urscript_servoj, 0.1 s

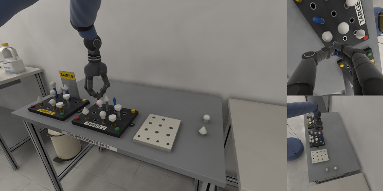R joints -44 138 41 121 -58 22 11, 659 -273 109, -1 6 -100, -86 50 4, 0, tips 0 -12 176, 15 4 176, -15 16 178. Torso joints 602. Base. Camera 101 -799 462, 81 38 -45, 42 -91 -2
servoj([-0.7690, 2.4132, 0.7218, 2.1042, -1.0117, 0.3893, 0.1960])
rq_move(255)
set_thumb([0.000, -0.012, 0.176])
set_index([0.015, 0.004, 0.176])
set_middle([-0.015, 0.016, 0.178])
set_torso([0.602])
set_base([0.000, 0.000, 0.0000])

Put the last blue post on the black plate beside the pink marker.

servoj([-0.7727, 2.4125, 0.7204, 2.1074, -1.0079, 0.3825, 0.1982])
set_thumb([0.000, -0.006, 0.174])
set_middle([-0.015, 0.007, 0.175])
set_base([0.000, 0.000, -0.0001])
